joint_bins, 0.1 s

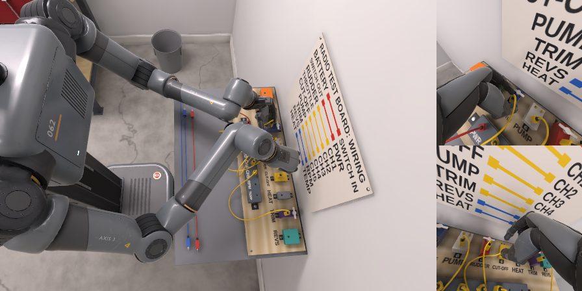R joints 39 18 -39 87 6 -81 66, 675 -62 117, 9 10 -99, 96 -28 6, 10, tips 17 28 124, 25 65 125, 6 44 75, -13 41 67. L joints 26 13 -28 88 -2 -75 109, 676 107 68, 36 -50 -79, -53 -80 27, 10, tips 17 -28 124, 25 -65 125, 6 -44 75, -13 -40 67. Torso joints 714. Base. Camera 418 -299 850, 7 38 -92, 100 -7 5

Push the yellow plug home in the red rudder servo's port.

125 128 132 131 128 130 132 26 128 128 128 128 128 128 128 128 128 128 128 128 128 128 128 128 128 128 128 26 128 128 128 128 128 128 128 128 128 128 128 128 128 128 128 128
